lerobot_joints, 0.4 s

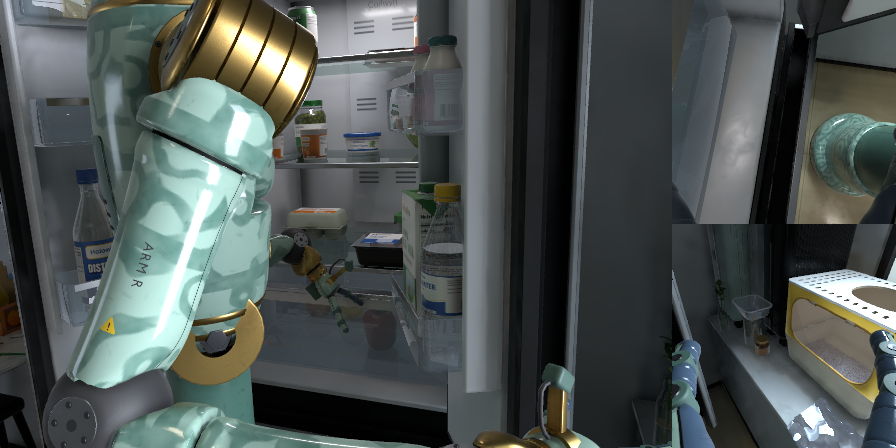R joints -30 0 41 113 105 -47 -5, 262 -319 286, 99 15 -7, 16 -98 12, 83, tips 0 -50 96, 0 49 97. L joints -14 18 19 100 53 -68 29, 311 265 168, 51 -37 -78, -63 -77 -5, 83, tips 0 60 90, 0 -59 91. Torso joints 740. Camera -85 -578 535, 39 90 -20, 91 -41 -4
{"right_j1.pos": -30.4, "right_j2.pos": -0.2, "right_j3.pos": 41.4, "right_j4.pos": 112.7, "right_j5.pos": 105.0, "right_j6.pos": -46.6, "right_j7.pos": -4.7, "right_grip.pos": 100, "right_thumb_x.pos": 0.0, "right_thumb_y.pos": -49.5, "right_thumb_z.pos": 96.5, "right_index_x.pos": 0.0, "right_index_y.pos": 49.0, "right_index_z.pos": 96.9, "left_j1.pos": -14.2, "left_j2.pos": 17.7, "left_j3.pos": 18.7, "left_j4.pos": 100.4, "left_j5.pos": 52.8, "left_j6.pos": -67.6, "left_j7.pos": 29.5, "left_grip.pos": 100, "left_thumb_x.pos": 0.0, "left_thumb_y.pos": 60.3, "left_thumb_z.pos": 90.1, "left_index_x.pos": 0.0, "left_index_y.pos": -59.3, "left_index_z.pos": 90.6, "t1.pos": 740.1}

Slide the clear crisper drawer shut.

{"right_j1.pos": -30.4, "right_j2.pos": -0.2, "right_j3.pos": 41.4, "right_j4.pos": 112.7, "right_j5.pos": 105.0, "right_j6.pos": -46.6, "right_j7.pos": -4.7, "right_grip.pos": 100, "right_thumb_x.pos": 0.0, "right_thumb_y.pos": -49.5, "right_thumb_z.pos": 96.5, "right_index_x.pos": 0.0, "right_index_y.pos": 49.0, "right_index_z.pos": 96.9, "left_j1.pos": -4.8, "left_j2.pos": 22.2, "left_j3.pos": 18.3, "left_j4.pos": 88.6, "left_j5.pos": 54.3, "left_j6.pos": -68.2, "left_j7.pos": 27.0, "left_grip.pos": 100, "left_thumb_x.pos": 0.0, "left_thumb_y.pos": 60.2, "left_thumb_z.pos": 89.8, "left_index_x.pos": 0.0, "left_index_y.pos": -69.1, "left_index_z.pos": 82.7, "t1.pos": 740.1}
